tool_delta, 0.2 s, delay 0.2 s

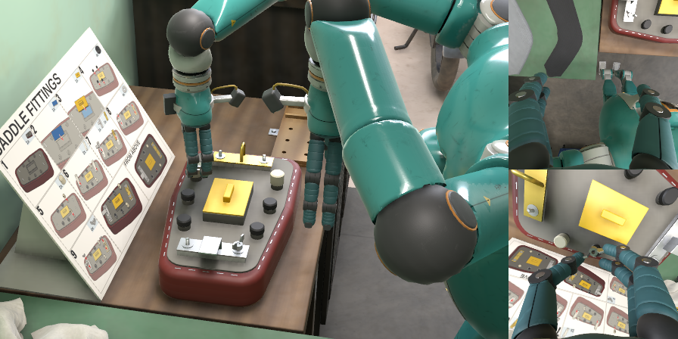R -90 776 1171, 0 100 0, 26 0 -96, 23, tips 0 -21 145, 12 22 147, -12 16 145. L 99 622 896, 0 100 0, 18 0 98, 126, tips 0 75 145, 12 -74 147, -12 -74 147. Base. Camera 912, 1 56 83, 100 -1 0

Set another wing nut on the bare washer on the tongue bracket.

R462604510499500517485t500504499i500494499m500500500 L500500500500500500500 B500500500
